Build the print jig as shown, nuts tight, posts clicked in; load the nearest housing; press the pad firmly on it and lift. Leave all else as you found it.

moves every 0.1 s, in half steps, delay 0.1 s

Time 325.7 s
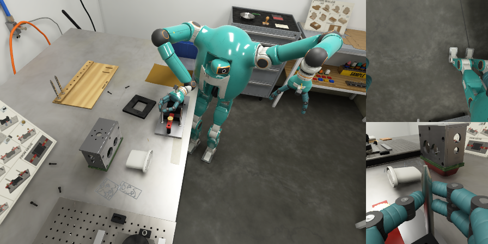C549 R489700444438515423422500563005t500490645i512511647m488511646e481636511 L632657421500600500414500550126t500575645i512426647m488426647e680608478

R498506504
R498498504
R500494503
R500492503
hold
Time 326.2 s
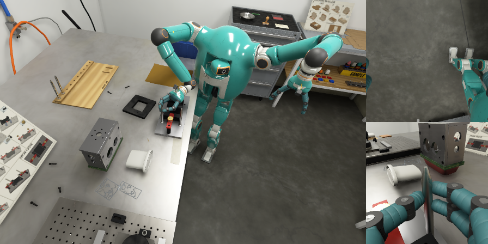C549 R489700444438518423422500563005t500490645i512511647m488511646e480635512 L632657421500600500413500550126t500575645i512426647m488426647e680608478

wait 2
Rt500523487i500480491m500482492
Rt500508497i500493498m500494498
Rt500499500i500501500m500501500
Rt500498500i500502500m500502500
Rt500498499i500503499m500503499
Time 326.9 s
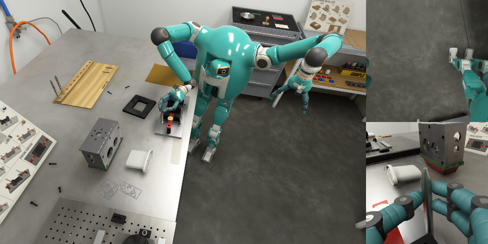C549 R489699444438517423422500563008t500487646i512513647m488512646e480634512 L632657421500600499414500550126t500575645i512426647m488426647e680608478

Rt500497500i500504500m500504500
Rt500494500i500506500m500505501
Rt500494500m500504501
R500502500t500496500i500503500
Rt500499500
